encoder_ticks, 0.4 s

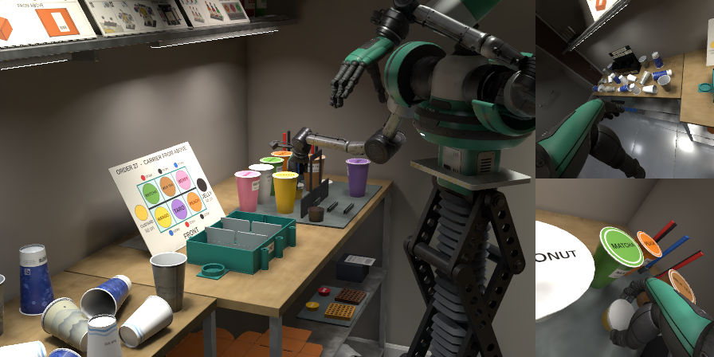R joints -5 29 59 69 -9 -66 51, 142 -783 65, 0 0 -100, -28 -96 0, 56, tips 15 10 125, 24 80 126, 6 82 125, -10 42 58, -21 41 53. L joints 113 60 -77 120 -96 94 -121, 412 178 530, 0 0 -100, -100 0 0, 96, tips 15 12 123, 21 -106 124, 4 -106 125, -13 -107 122, -28 -104 102. Torso joints 446. Base. Camera 1137 1480 754, -35 -90 -26, -93 37 -1
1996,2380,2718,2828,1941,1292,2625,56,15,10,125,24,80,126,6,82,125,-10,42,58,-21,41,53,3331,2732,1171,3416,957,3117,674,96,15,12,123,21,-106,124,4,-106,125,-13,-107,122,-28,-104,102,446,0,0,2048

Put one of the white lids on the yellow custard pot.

1999,2381,2715,2816,1938,1304,2629,41,14,17,125,23,77,125,6,77,124,-11,43,57,-21,42,52,3331,2731,1171,3416,957,3117,674,96,15,12,123,21,-106,124,4,-106,125,-13,-107,122,-28,-104,102,446,0,0,2048
